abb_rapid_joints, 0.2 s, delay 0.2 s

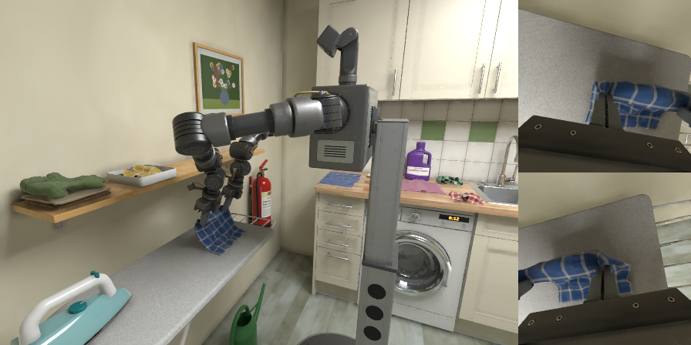R joints 84 -15 -118 72 -58 -19 -3, 542 90 1003, 36 7 -93, 4 -100 -6, 2. L joints 83 39 -115 106 -49 -31 -30, 539 253 1003, 37 -6 -93, -1 -100 6, 2. Torso joints 948. Base. Camera -136 1072 1451, 44 -87 -23, -89 -45 -1
T_ROB_R: MoveAbsJ [83.8,-14.7,-118.5,72.4,-57.7,-19.2,-3.4], vmax, fine, tool0;
T_ROB_R: g_MoveTo 2.2;
T_ROB_L: MoveAbsJ [83.0,38.6,-115.4,105.9,-48.6,-30.7,-30.1], vmax, fine, tool0;
T_ROB_L: g_MoveTo 1.9;
Set_torso [947.8];
Set_base [0.0,0.0,0.0];

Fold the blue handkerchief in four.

T_ROB_R: MoveAbsJ [78.0,-14.6,-117.3,63.9,-54.1,-25.5,-12.8], vmax, fine, tool0;
T_ROB_R: g_MoveTo 0.0;
T_ROB_L: MoveAbsJ [79.0,37.3,-116.0,98.8,-39.3,-33.4,-38.4], vmax, fine, tool0;
T_ROB_L: g_MoveTo 0.0;
Set_base [-0.1,0.0,0.0];
